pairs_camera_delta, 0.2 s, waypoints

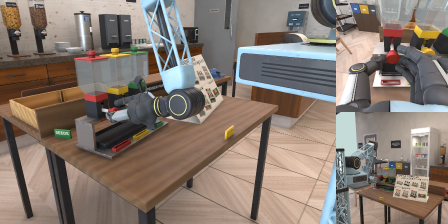R -172 3 816, -80 10 60, 55 -29 78, 32, tips 0 -27 176, 30 21 177, 0 29 178, -30 22 177. Base. Camera 409, -1 -94 -33

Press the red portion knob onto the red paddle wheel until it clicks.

position x=-7 y=-1 z=+4 rotation rx=+0.0 ry=+0.0 rz=-0.1 grip=-15 thumb thumb_x=+0 thumb_y=+4 thumb_z=-1 index index_x=+0 index_y=+1 index_z=+0 middle middle_x=+0 middle_y=-8 middle_z=-2 ring ring_x=+0 ring_y=+1 ring_z=+0 | base forward=+0 left=+0 turn_left=+0.0
